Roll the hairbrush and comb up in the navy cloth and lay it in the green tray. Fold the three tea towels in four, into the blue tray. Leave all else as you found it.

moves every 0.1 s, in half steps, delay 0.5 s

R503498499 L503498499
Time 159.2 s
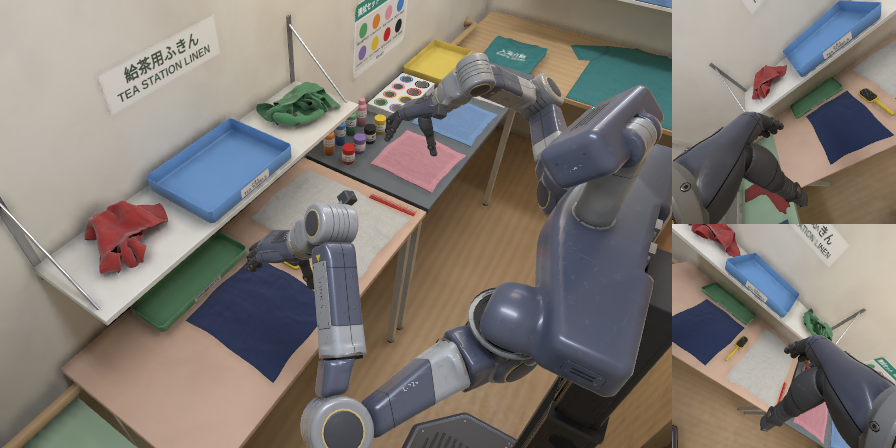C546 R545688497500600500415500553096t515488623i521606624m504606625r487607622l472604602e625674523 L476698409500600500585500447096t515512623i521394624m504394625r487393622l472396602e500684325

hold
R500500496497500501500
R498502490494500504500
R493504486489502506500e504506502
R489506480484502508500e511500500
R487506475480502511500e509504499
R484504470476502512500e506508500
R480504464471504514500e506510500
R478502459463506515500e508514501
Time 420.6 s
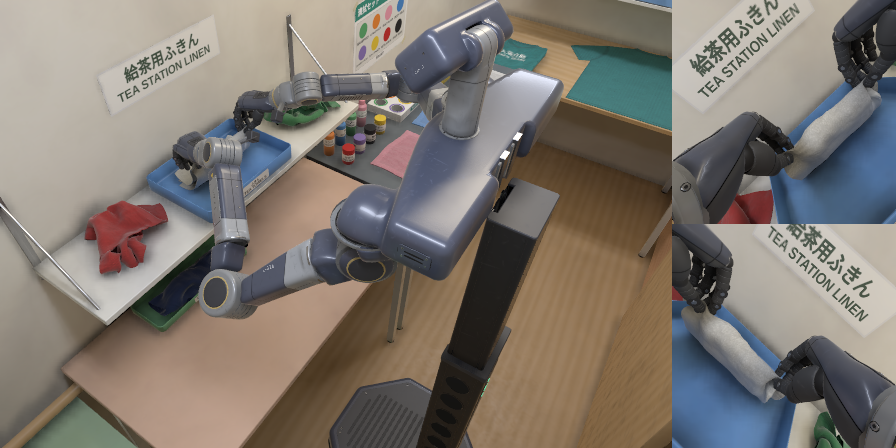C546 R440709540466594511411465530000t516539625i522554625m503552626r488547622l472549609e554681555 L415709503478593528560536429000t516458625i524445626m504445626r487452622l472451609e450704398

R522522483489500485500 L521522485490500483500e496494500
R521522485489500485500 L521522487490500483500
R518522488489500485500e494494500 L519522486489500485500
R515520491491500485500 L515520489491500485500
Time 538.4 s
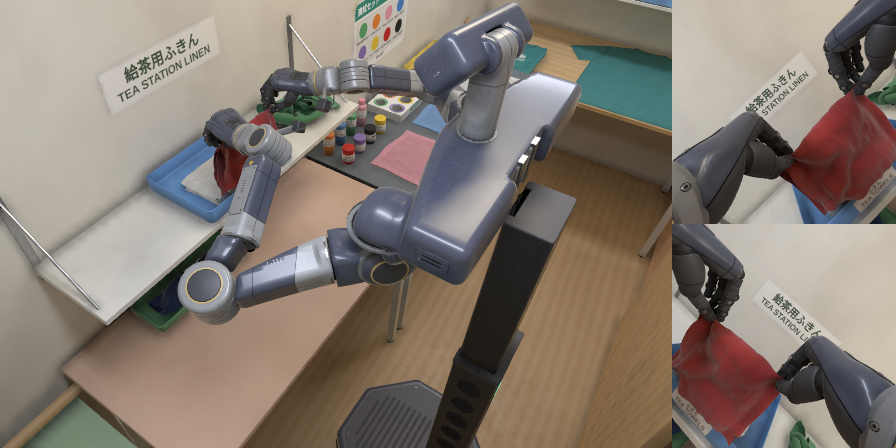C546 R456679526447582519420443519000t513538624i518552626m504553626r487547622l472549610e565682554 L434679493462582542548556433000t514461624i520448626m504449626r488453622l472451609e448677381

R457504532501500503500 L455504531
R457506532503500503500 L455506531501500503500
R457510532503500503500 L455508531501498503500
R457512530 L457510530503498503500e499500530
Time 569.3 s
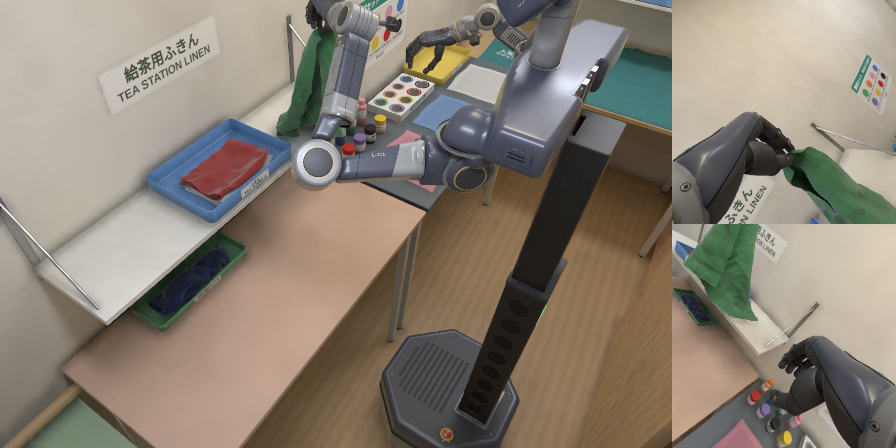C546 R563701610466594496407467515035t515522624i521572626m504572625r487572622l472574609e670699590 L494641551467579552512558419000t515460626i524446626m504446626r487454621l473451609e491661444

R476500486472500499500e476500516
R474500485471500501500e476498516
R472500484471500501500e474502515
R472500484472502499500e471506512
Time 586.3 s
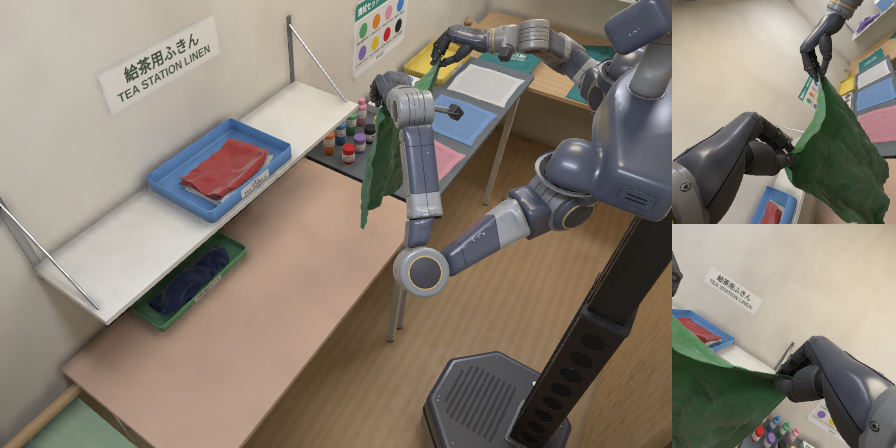C546 R565667555443581517428442538000t515540624i520552626m504549626r487547622l472549609e661678587 L531667505481585549494549413000t515461626i524447626m504446626r487454621l473451609e540688400

hold
hold
hold
hold
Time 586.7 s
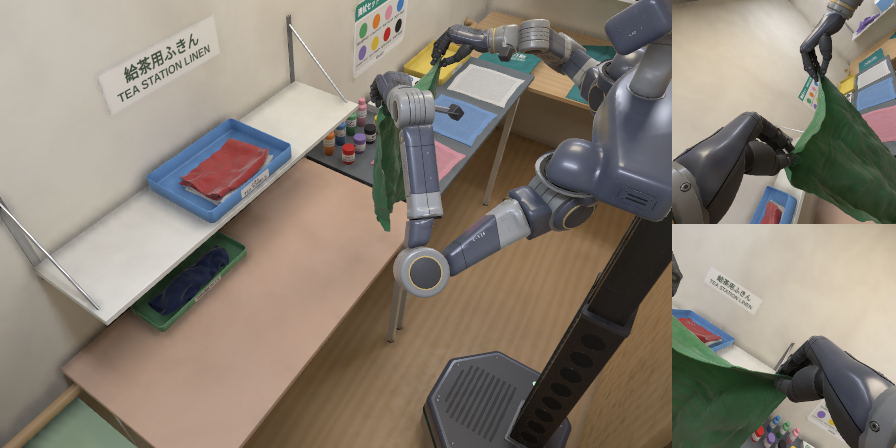C546 R565667555443581517428442538000t515540624i520552626m504549626r487547622l472549609e661678587 L531667505481585549494549413000t515461626i524447626m504446626r487454621l473451609e540688400

hold
hold
hold
hold
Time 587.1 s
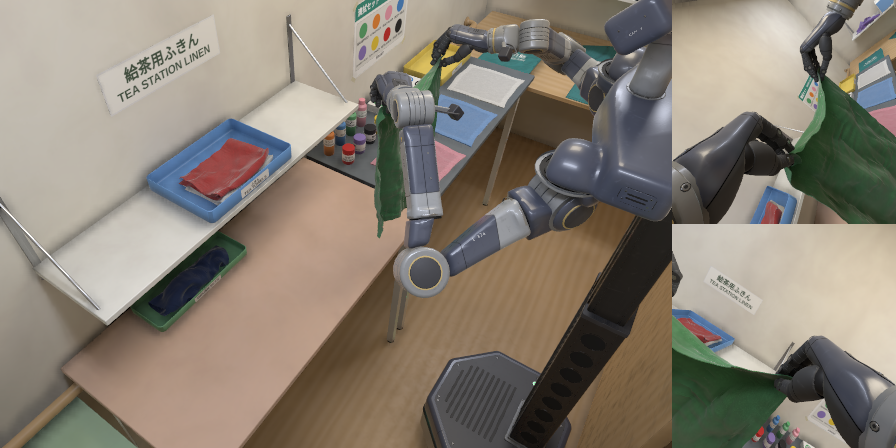C546 R565667555443581517428442538000t515540624i520552626m504549626r487547622l472549609e661678587 L532667505481585549494549413000t515461626i524447626m504446626r487454621l473451609e540688400

hold
hold
hold
hold
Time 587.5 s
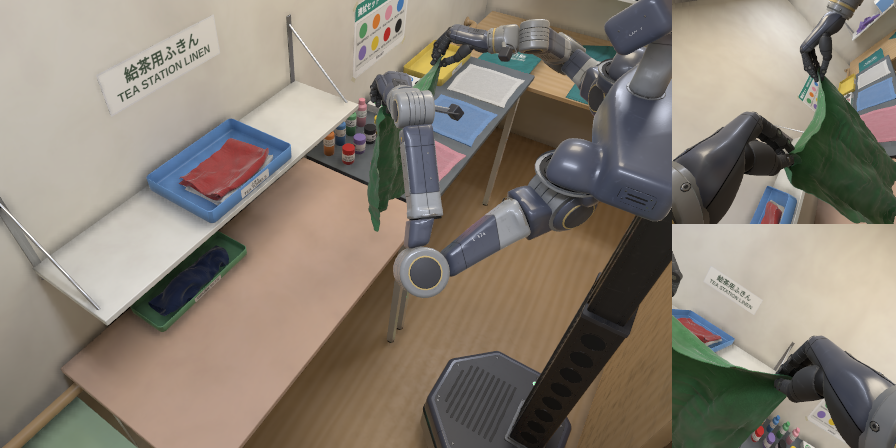C546 R565667555443581517428442538000t515540624i520552626m504549626r487547622l472549609e661678587 L531667505481585549494549413000t515461626i524447626m504446626r487454621l473451609e540688400

hold
hold
hold
hold
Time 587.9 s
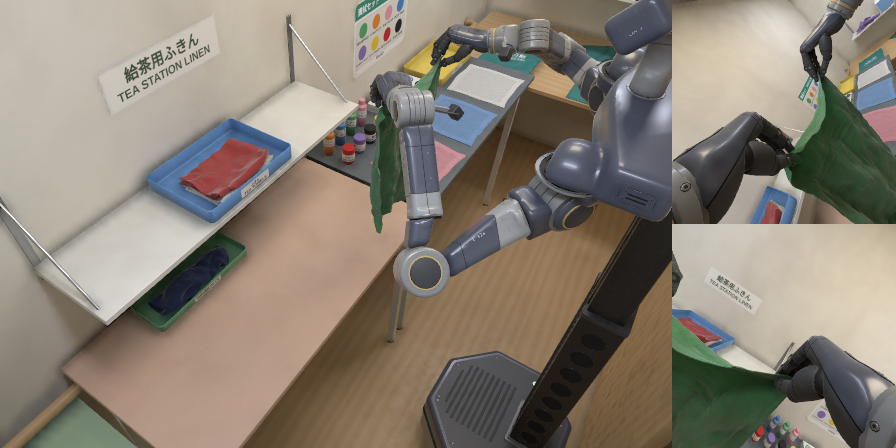C546 R565667555443581517428442538000t515540624i520552626m504549626r487547622l472549609e661678587 L531667505481585549494549413000t515461626i524447626m504446626r487454621l473451609e540688400

hold
hold
hold
hold
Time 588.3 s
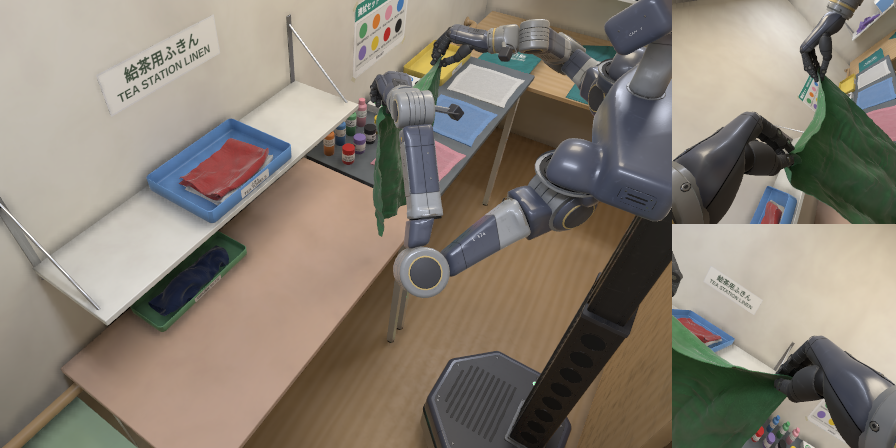C546 R565667555443581517428442538000t515540624i520552626m504549626r487547622l472549609e661678587 L531667505481585549494549413000t515461626i524447626m504446626r487454621l473451609e540688400

hold
hold
hold
hold
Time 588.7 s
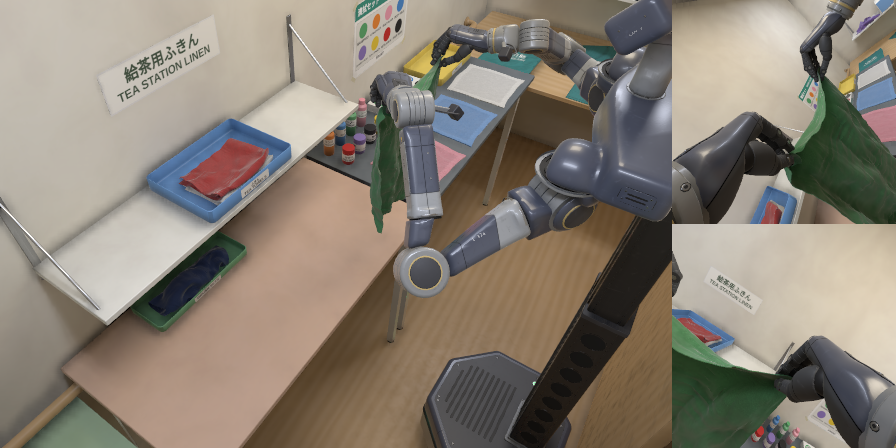C546 R565667555443581517428442538000t515540624i520552626m504549626r487547622l472549609e661678587 L531667505481585549494549413000t515461626i524447626m504446626r487454621l473451609e540688400

hold
hold
hold
hold
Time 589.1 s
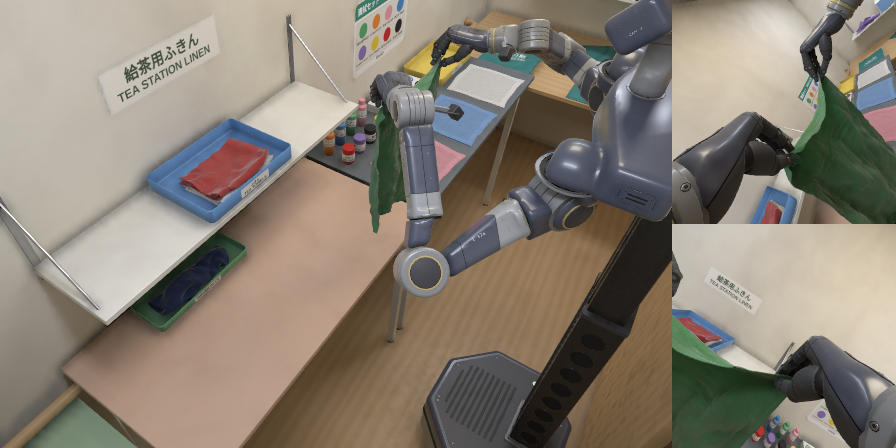C546 R565667555443581517428442538000t515540624i520552626m504549626r487547622l472549609e661678587 L531667505481585549494549413000t515461626i524447626m504446626r487454621l473451609e540688400

hold
hold
hold
hold
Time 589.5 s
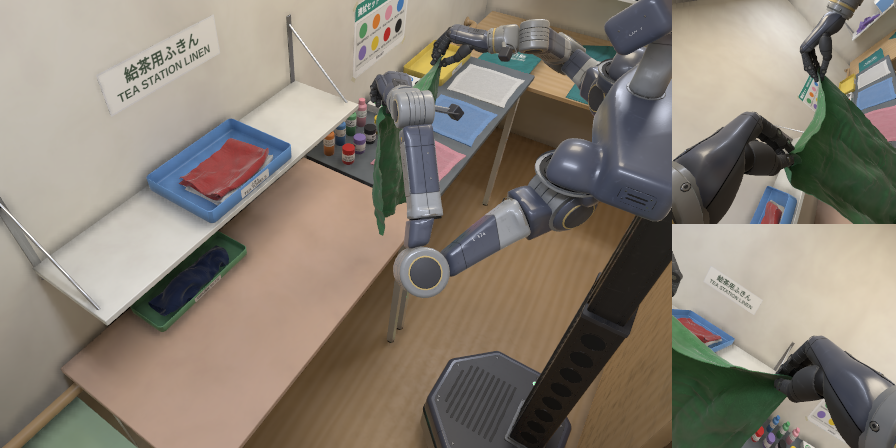C546 R565667555443581517428442538000t515540624i520552626m504549626r487547622l472549609e661678587 L531667505481585549494549413000t515461626i524447626m504446626r487454621l473451609e540688400

hold
hold
hold
hold
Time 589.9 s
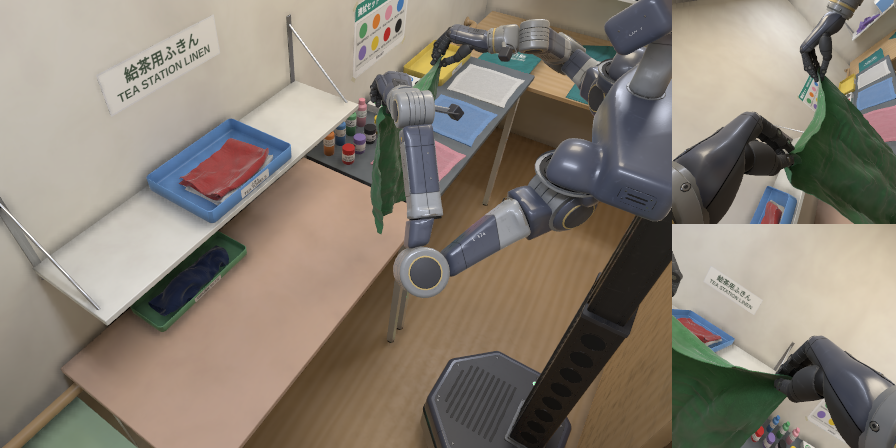C546 R565667555443581517428442538000t515540624i520552626m504549626r487547622l472549609e661678587 L531667505481585549494549413000t515461626i524447626m504446626r487454621l473451609e540688400

hold
hold
hold
hold
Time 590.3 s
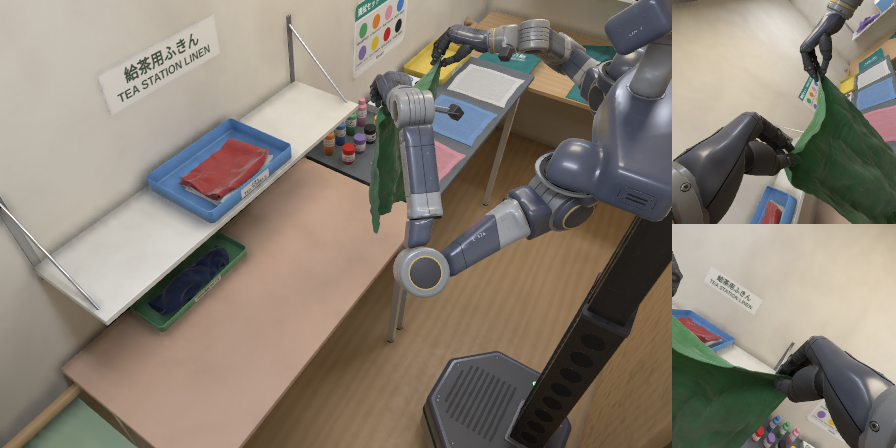C546 R565667555443581517428442538000t515540624i520552626m504549626r487547622l472549609e661678587 L531667505481585549494549413000t515461626i524447626m504446626r487454621l473451609e540688400

hold
hold
hold
hold
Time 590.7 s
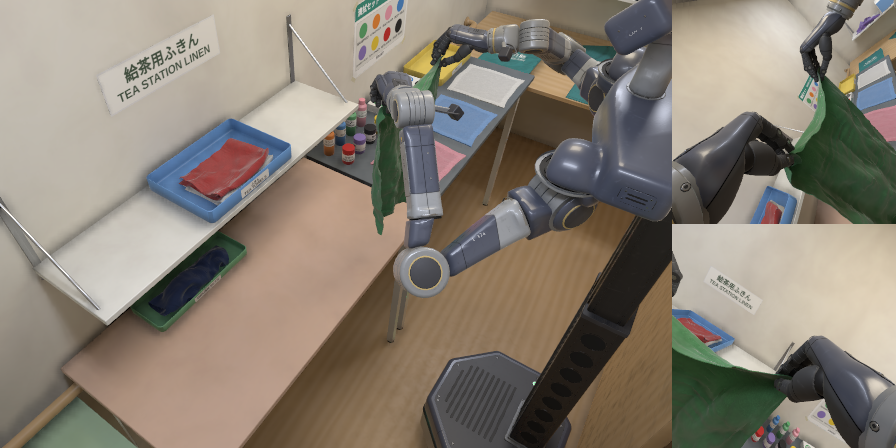C546 R565667555443581517428442538000t515540624i520552626m504549626r487547622l472549609e661678587 L531667505481585549494549413000t515461626i524447626m504446626r487454621l473451609e540688400

hold
hold
hold
hold
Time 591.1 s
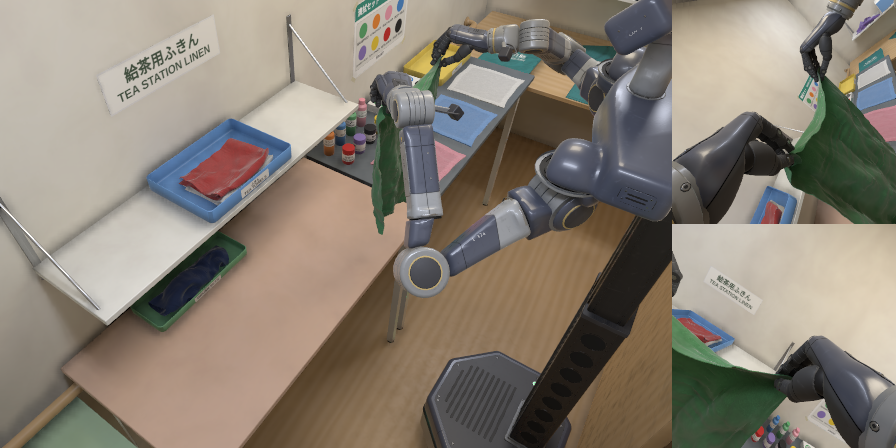C546 R565667555443581517428442538000t515540624i520552626m504549626r487547622l472549609e661678587 L531667505481585549494549413000t515461626i524447626m504446626r487454621l473451609e540688400

hold
hold
R503502499 L503502499
R503512499e500514500 L503512499e499512502
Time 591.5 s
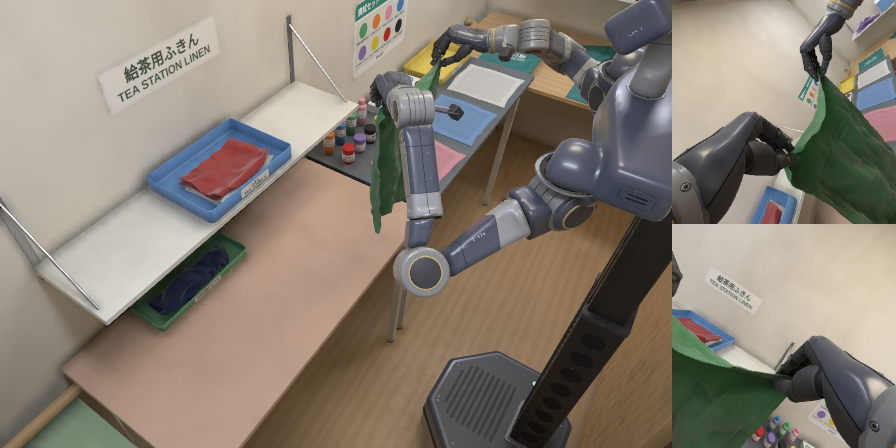C546 R565667555443581517428442538000t515540624i520552626m504549626r487547622l472549609e661678587 L531667505481585549494549413000t515461626i524447626m504446626r487454621l473451609e540688400

R503524499e500526500 L503524499e499526502
R503534499e500536500 L503534499e499536502
R503544499e501544498 L503544499e502544501
R503548499e501548498 L503548499e502548501
R503544499e500546500 L503544497e501546503
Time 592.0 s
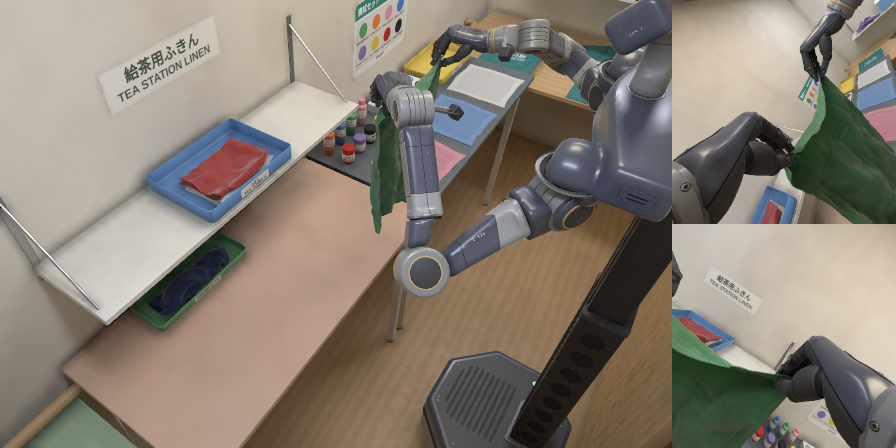C546 R565667555443581517428442538000t515540624i520552626m504549626r487547622l472549609e661680587 L531667505481585549494549413000t515461626i524447626m504446626r487454621l473451609e540689400

R503540497e498542499 L503540497e499542502
R503538497e498542499 L503538499e499538502
R503534499e498538499 L503534499e499536502
R503534499e500536500 L503532499e499534502
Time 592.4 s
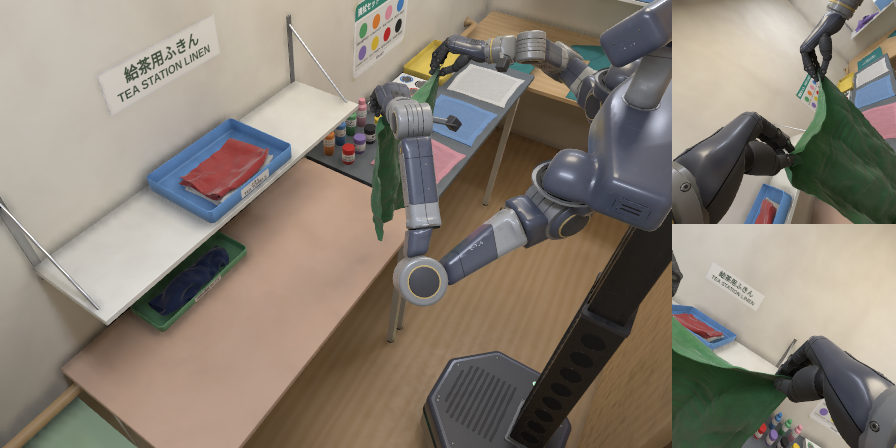C546 R565676555444581517428442538000t515540624i520552626m504549626r487547622l472549609e661689587 L531676505481585549494549413000t515461626i524447626m504446626r487454621l473451609e540698400

R503534499e500534500 L503534499e499534502
R503534499e500536500 L503534499e497534501
R503538499e498540499 L503538499e499540502
R503536499e498538499 L503536499e498538504
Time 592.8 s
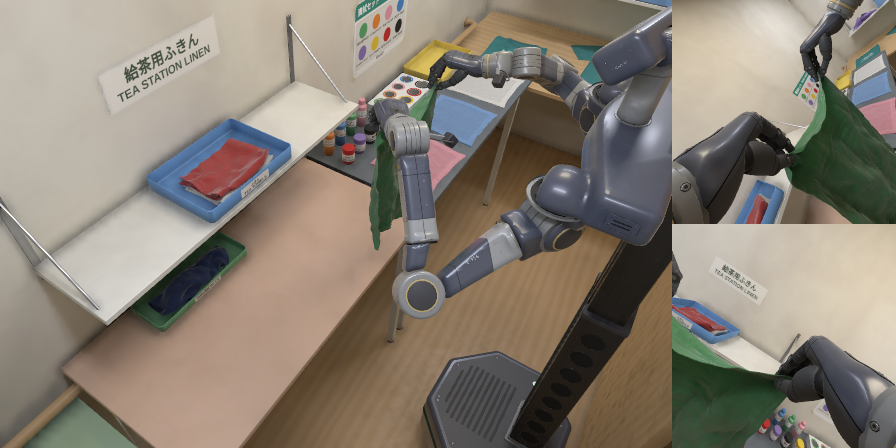C546 R565687555443581517428442538000t515540624i520552626m504549626r487547622l472549609e661698587 L532686505481585549494549413000t515461626i524447626m504446626r487454621l473451609e541707400

R503536499e498538499 L503536499e499538502
R503534499e498538499 L503534499e499536502
R503534499e498536499 L503534497e499536502
R503534499e500536500 L503534497e499536502
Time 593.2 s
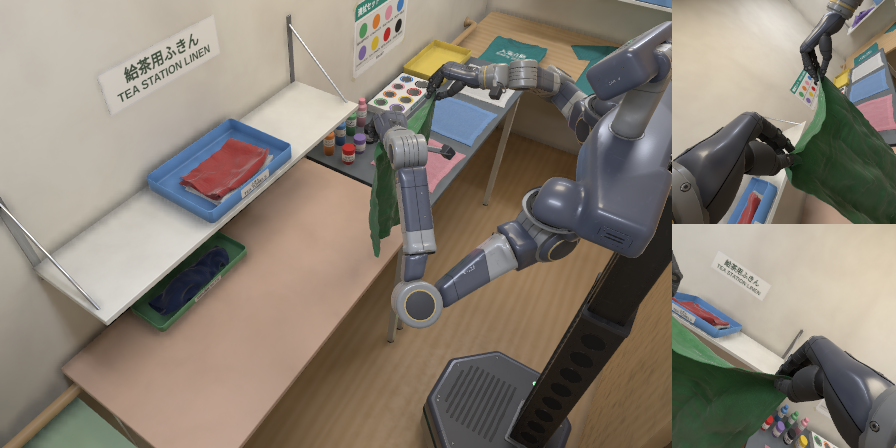C546 R565694555443581517428442538000t515540624i520552626m504549626r487547622l472549609e662706587 L532694505481585549494549413000t515461626i524447626m504446626r487454621l473451609e541715400

R503534499e500536500 L503534499e497534501
R503526499e496530500 L503526499e494528504
R503514499 L503514499e495520507
Le498508506
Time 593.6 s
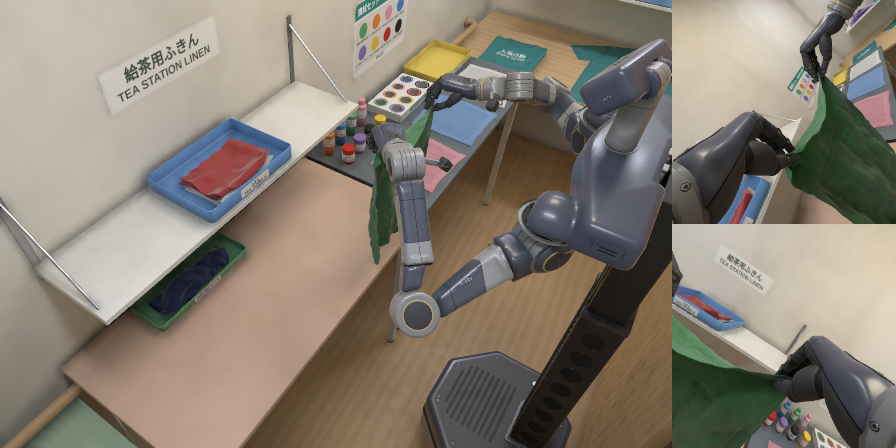C546 R565702555443581517428442538000t515540624i520552626m504549626r487547622l472549609e661714587 L532702505481585549494549413000t515461626i524447626m504446626r487454621l473451609e540724400

hold
hold
hold
hold
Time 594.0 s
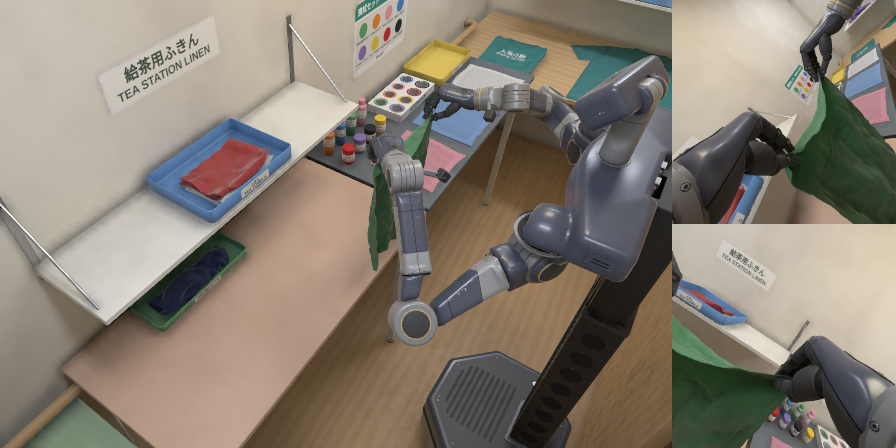C546 R565709555443581517428442538000t515540624i520552626m504549626r487547622l472549609e661720587 L532709505481585549494549413000t515461626i524447626m504446626r487454621l473451609e540730400

hold
R497502503501502498500 L495506502498500504500
R492504510503504499500 L486512507497498507500
R485508515503508497500 L478518512494498510500
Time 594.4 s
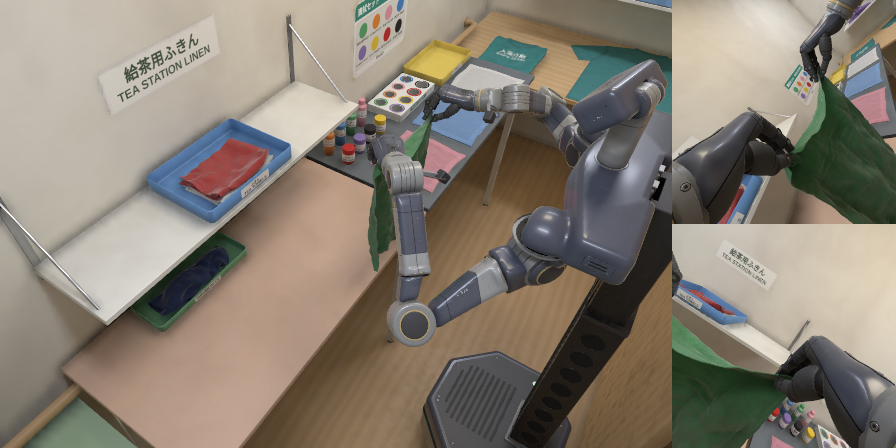C546 R566709555443581517428442538000t515540624i520552626m504549626r487547622l472549609e661720587 L532709505481585549494549413000t515461626i524447626m504446626r487454621l473451609e540730400

R477512519503510497500 L474524515493496512500
R474516522505510498500 L471526518492496514500
R474516522505508498500 L468524519494498515500e494492508
R472516521 L470522520e496498509
